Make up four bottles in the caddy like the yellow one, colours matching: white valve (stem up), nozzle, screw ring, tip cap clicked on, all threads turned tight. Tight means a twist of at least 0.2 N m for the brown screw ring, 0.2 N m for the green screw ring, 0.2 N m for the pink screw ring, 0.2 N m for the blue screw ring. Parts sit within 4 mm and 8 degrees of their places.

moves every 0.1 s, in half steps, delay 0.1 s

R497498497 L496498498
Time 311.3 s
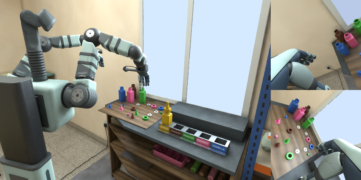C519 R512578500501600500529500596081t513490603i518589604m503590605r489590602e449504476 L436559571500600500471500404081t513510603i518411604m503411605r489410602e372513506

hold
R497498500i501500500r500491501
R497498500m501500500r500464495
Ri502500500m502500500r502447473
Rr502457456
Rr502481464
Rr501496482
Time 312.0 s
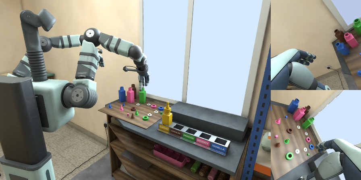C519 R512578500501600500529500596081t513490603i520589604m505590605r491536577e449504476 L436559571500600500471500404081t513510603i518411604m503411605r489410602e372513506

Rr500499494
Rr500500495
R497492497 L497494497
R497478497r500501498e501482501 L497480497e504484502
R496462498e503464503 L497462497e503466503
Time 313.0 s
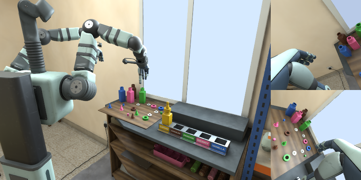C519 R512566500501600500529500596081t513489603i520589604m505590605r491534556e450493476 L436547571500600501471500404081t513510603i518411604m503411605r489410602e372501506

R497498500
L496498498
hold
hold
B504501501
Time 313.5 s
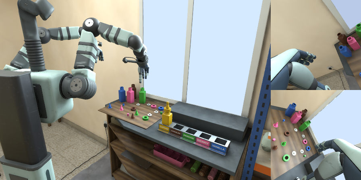C519 R512566500501600500529500596081t513489603i520589604m505590605r491534556e449493476 L436547571500600500471500404081t513510603i518411604m503411605r489410602e372501506

B514503502
B527505503
B538507504
B544508505
B545508505
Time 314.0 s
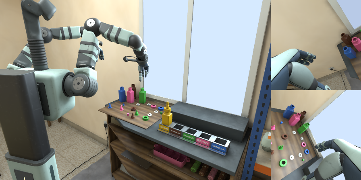C519 R513566514501600500528500596081t513489603i520589604m505590605r491534556e450493492 L436547583500600501472501404081t513510603i518411604m503411605r489410602e373501521

B542508505
B535507505
B525505503
B512502501
hold
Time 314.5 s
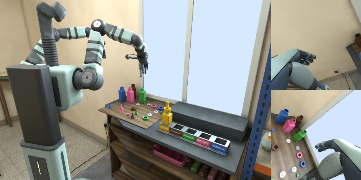C519 R513566535501600499527500596081t513489603i520589604m505590605r491534556e451493509 L436548604500600500474500404081t513510603i518411604m503411605r489410602e373501536

hold
hold
hold
hold
hold
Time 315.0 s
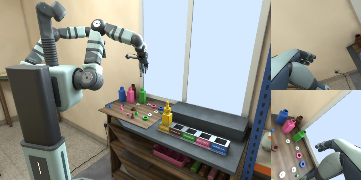C519 R514566534501600500527500596081t513489603i520589604m505590605r491534556e452493509 L436547603500600501474500404081t513510603i518411604m503411605r489410602e373501537

hold
hold
hold
R498510518t500501500i500497501m500499500 L473498498500498500500
R498524542t500504501i500493501m500496500 L446500498500496500500
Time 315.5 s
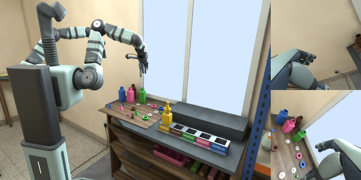C519 R514566535501600500527500596081t513489603i520589604m505590605r491534556e452493510 L436547603499600501474500404081t513510603i518411604m503411605r489410602e371500537

R499540566t500507501i500490501m500493500 L414500498500494500500
R500548582t500509501i500490500m500490500 L393500496
R499554588t500510501i500490500m500489500 L384498493500496500500
R502554588t500511500i500496500m500489500 L386498491500494500500
R502556588t500510500i500496500m500495500 L386498491500494500500
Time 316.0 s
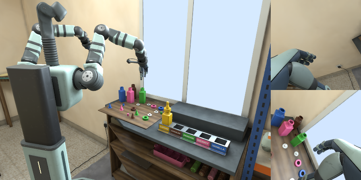C519 R514577553501600500527500596065t513499605i520575605m505579605r491534556e454500520 L413547603500600501478501403081t513510603i518411604m503411605r489410602e352493538

R504556589t500503500i500496500m500495500e509552551 L387500493500496500500
R504556589t500503500m500496500e509556548 L386500494500496500500
R501554589t500510499i500496500m500494499r500500499 L386500494499494501500e407514496
R501554589501500499500t500499500i500499500m500499500r501500500 L387498493499494501500e402528509
R502552588t500503500i500498500m500498500r501500500 L387498496500494500500e404536505
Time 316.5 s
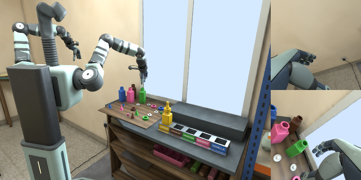C519 R515595580500600500526500596044t513512604i520569606m505569605r492534555e458516534 L380547601500600501483500401081t513510603i518411604m503411605r489410602e319494535

R501548578t500497500i500501500m500501501r500500501 L387500496500494500500e411534490
R503540565m500501500r499500500 L387500493e420532479
R504530548 L389498491499496501500e426534476
R502522534 L391498492500494500500e431544487
R499510517501500499500 L405498495501494501500e441548501
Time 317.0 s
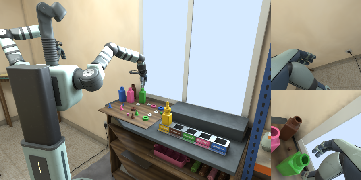C519 R516606599500600500526500597047t513509604i520569606m505570605r491534555e463527539 L350547601500600500488500401081t513510603i518411604m503411605r489410602e296505530

L425500496500494503500e459542505
L459500497e480524505
L489498497
hold
L504498496500500500500
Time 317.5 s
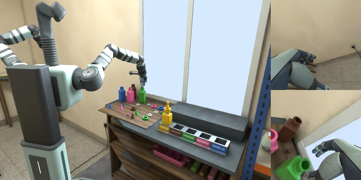C519 R515607600501600501526499596048t513509604i520569606m505570605r491534555e463528540 L336547600499600500491500400081t513510603i518411604m503411605r489410602e290511530

hold
hold
hold
R499498496 L500496497
hold
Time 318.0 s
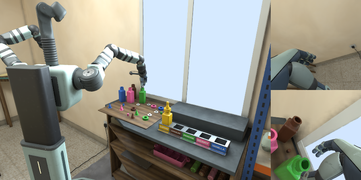C519 R516607600501600501526499597048t513509604i520569606m505570605r491534555e462528540 L336548600500600500491500400081t513510603i518411604m503411605r489410602e290511530

hold
hold
R500518497t500504500i500497500m500497500
R499534496t500505500i500495500m500495500
R499536496t500505500m500495500 L502500496
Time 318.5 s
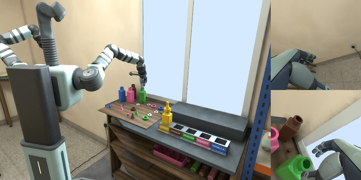C519 R515611600501600501526499597043t513512605i520567606m505567605r491534555e463530540 L336547600500600500491500400081t513510603i518411604m503411605r489410602e290511530

R501526499t500504500i500495500m500495500
R500514497t500504500i500495500m500495500
Rt500504500i500495500m500495500
Rt500504500i500494500m500495500
Rt500504500i500494500m500495500
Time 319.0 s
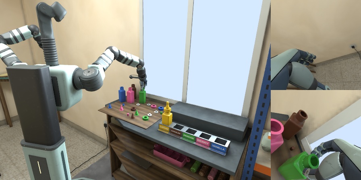C519 R515614600501600501526499596029t513517605i520559606m505560605r491534555e463532541 L337547600500600500491500400081t513510603i518411604m503411605r489410602e290511530

Rt500504500i500494500m500495500
Rt500499500i500500499m500495500
Rt500502499i500497499m500500499
Rt501511498i499494499m500497499r500500499
R500498497500502500500t501520495i499490498m500494497r500500497
R504484496500514500500t502521494i499489497m500492497
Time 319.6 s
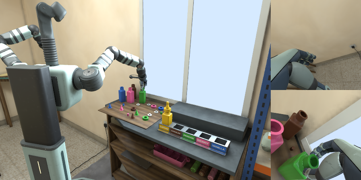C519 R515614600501600501526499596025t513518604i520557606m505556605r491534555e463531541 L337547600500600500491500400081t513510603i518411604m503411605r489410602e290511530

R510468490500526500500i499488497m500492497
R531454474500530500500t502520495r500500498
R553448457500532500500m499491497r500500498
R570450446500532500500t503520494i497487496r500500498
R579456441500532500500t503521494r500500498
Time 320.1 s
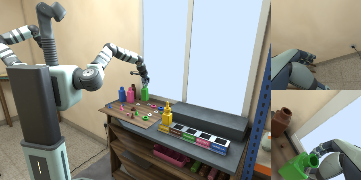C519 R523604593501600500549499587024t512519604i521556606m505555605r491534551e462524538 L336547600500600500491500400081t513510603i518411604m503411605r489410602e290511530

R579460435500532500500r500501498
R576462432500532500500t503522494r500501498
R569468425500532500500e525488483
R564472419500532500500
R557478412500532500500r500501499
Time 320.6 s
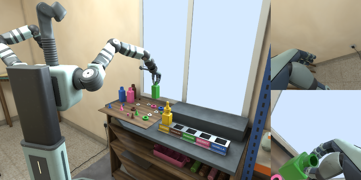C519 R542595578501600500570499571024t513519605i520557606m504555605r491535548e468519533 L337547600500600500491500400081t513510603i518411604m503411605r489410602e290511530

R549482406500530500500
R541488402499530499500
R534494398500532497500
R529498396501532499500
R527498396500532500500
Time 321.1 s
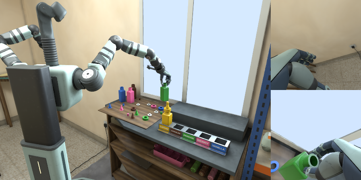C519 R555591552502600500588499547024t513519605i520557606m504555605r491536548e471514527 L337547600500600500491500400081t513510603i518411604m503411605r489410602e290511530

R528498395500532500500t501522493r500501499e517494487
R528498395500532500500e519498485
R527500396500532500500e523498481
R525500395500532500500e526498478
R525498395500532500500e531498477
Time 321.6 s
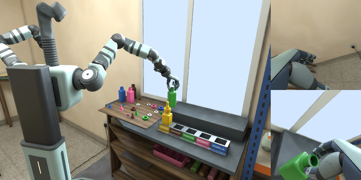C519 R563591524502600500598498519024t512520604i520557606m504555605r491537547e476512522 L337547600500600500491500400081t513510603i518411604m503411605r489410602e290511530

R527498396500530500500e534500474
R527498396500530500500
R527500393500532500500
R525500395500532500500
R527500396500532500500
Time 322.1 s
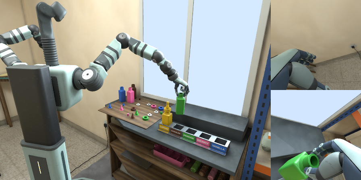C519 R571591493501600500599499487024t512520604i520557606m504555605r491537547e487511512 L337547600500600500491500400081t513510603i518411604m503411605r489410602e290511530

R527506396499532499500
R525514400499532499500
R520526422500532500500
R513534447500532500500
R505534473500530500500
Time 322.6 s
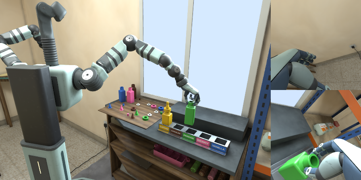C519 R578596469501600499591499458024t512520604i520557606m504555605r491537547e497516504 L337547600500600500491500400081t513510603i518411604m503411605r489410602e290511530

R500530492499528499500
R497516497499518499500
hold
hold
R499498499500500500500
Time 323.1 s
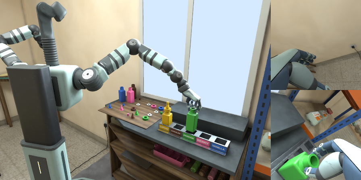C519 R578601467502600499583498444024t512520604i520557606m504555605r491537547e499519505 L337547600499600500491500400081t513510603i518411604m503411605r489410602e290511530

hold
hold
R499498499503500497500
R499496499503500494500
R499496499
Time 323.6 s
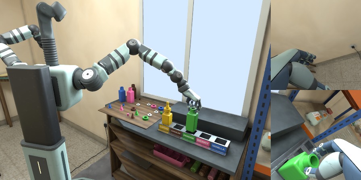C519 R578601467503600500583498444024t512520604i520557606m504555605r491537547e499519505 L337547600500600500491500400081t513510603i518411604m503411605r489410602e290511530

hold
hold
hold
hold
R501498499501500499500
R503500500
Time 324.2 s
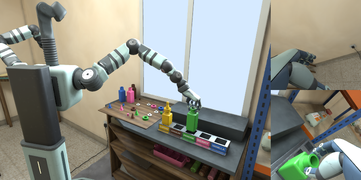C519 R579601467504600500583497444024t512520604i520557606m504555605r491537547e499519505 L337547600499600500491500400081t513510603i518411604m503411605r489410602e290511530

R500506500
R499510499
R499514499
R499518499
R499526499
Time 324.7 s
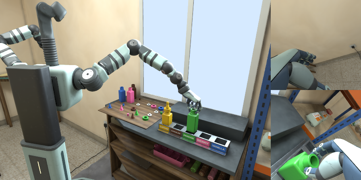C519 R579603467505600500583496444024t512520604i520557606m504555605r491537547e500521505 L337547600500600500491500400081t513510603i518411604m503411605r489410602e290511530

R497534500t504522494i499487496e510524507
R499544501
R501552504
R504552507
R505556509t505522494i498489497 L513496499
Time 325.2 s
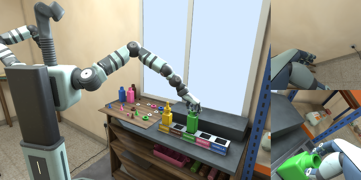C519 R578606466507600499582494443025t509519604i520555605m504557605r491537547e501524506 L335548600500600500491500400081t513510603i518411604m503411605r489410602e290511531

hold
Rt505518496i499492498m501491497
Rt505512498i499495499m501494498r500499501
Rt505510499i500496499m501496499r500499503
R503548509
